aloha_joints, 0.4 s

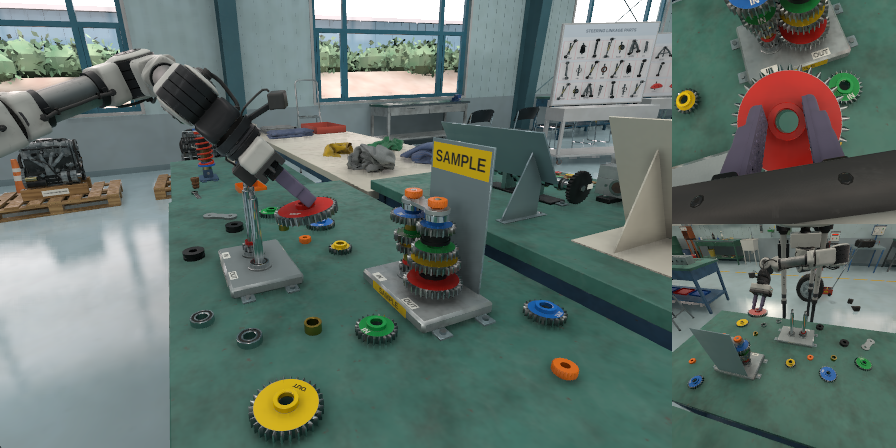R joints -27 107 88 125 120 75 -87, 697 -292 222, 65 -25 -72, -35 -94 1, 32. Torso joints 640. Base. Camera 382 -800 389, 56 75 -35, 79 -61 -3
[-0.465, 1.865, 1.541, 2.179, 2.089, 1.305, -1.514, 0.29, 0.640, 0.000, 0.000, 0.000]

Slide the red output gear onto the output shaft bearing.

[-0.814, 1.868, 1.390, 2.340, 1.993, 1.244, -1.361, 0.00, 0.640, 0.000, 0.000, 0.000]
